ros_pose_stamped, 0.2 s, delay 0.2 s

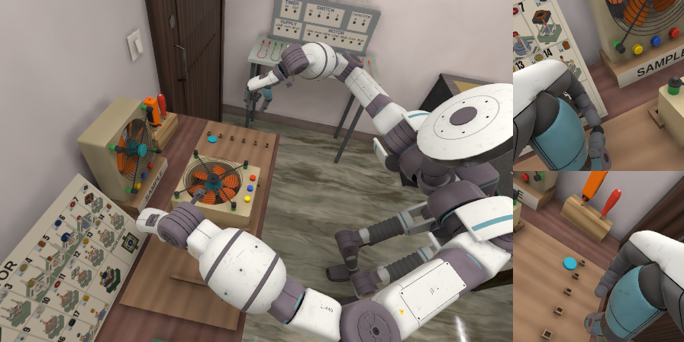R 620 -490 1016, -1 -1 -100, 94 -35 0, 13, tips 22 34 153, 23 82 154, 9 54 93. L 980 -6 922, -12 -22 -97, -91 40 2, 2, tips 24 -40 133, 27 -71 135, 9 -55 81. Base. Camera 860 443 1697, -20 -64 -74, -98 17 11
right_pose: {position: {x: 0.6201, y: -0.4900, z: 1.0164}, orientation: {x: 0.822, y: 0.569, z: -0.005, w: 0.002}}
right_gripper: {position: 0.0131}
right_thumb: {thumb_x: 0.0216, thumb_y: 0.0344, thumb_z: 0.1531}
right_index: {index_x: 0.0230, index_y: 0.0817, index_z: 0.1545}
right_middle: {middle_x: 0.0087, middle_y: 0.0541, middle_z: 0.0927}
left_pose: {position: {x: 0.9799, y: -0.0064, z: 0.9220}, orientation: {x: 0.542, y: -0.831, z: 0.059, w: 0.109}}
left_gripper: {position: 0.0024}
left_thumb: {thumb_x: 0.0243, thumb_y: -0.0401, thumb_z: 0.1328}
left_index: {index_x: 0.0271, index_y: -0.0708, index_z: 0.1353}
left_middle: {middle_x: 0.0089, middle_y: -0.0550, middle_z: 0.0813}
base: {forward: 0.0000, left: 0.0000, turn_left: 0.000}

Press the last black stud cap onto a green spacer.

right_pose: {position: {x: 0.6200, y: -0.4901, z: 1.0165}, orientation: {x: 0.822, y: 0.569, z: -0.004, w: 0.001}}
right_gripper: {position: 0.0135}
right_thumb: {thumb_x: 0.0218, thumb_y: 0.0344, thumb_z: 0.1532}
right_index: {index_x: 0.0228, index_y: 0.0815, index_z: 0.1544}
right_middle: {middle_x: 0.0087, middle_y: 0.0541, middle_z: 0.0933}
left_pose: {position: {x: 0.9675, y: -0.0536, z: 0.9376}, orientation: {x: 0.526, y: -0.804, z: 0.140, w: 0.239}}
left_gripper: {position: 0.0000}
left_thumb: {thumb_x: 0.0252, thumb_y: -0.0442, thumb_z: 0.1318}
left_index: {index_x: 0.0276, index_y: -0.0670, index_z: 0.1335}
left_middle: {middle_x: 0.0089, middle_y: -0.0550, middle_z: 0.0803}
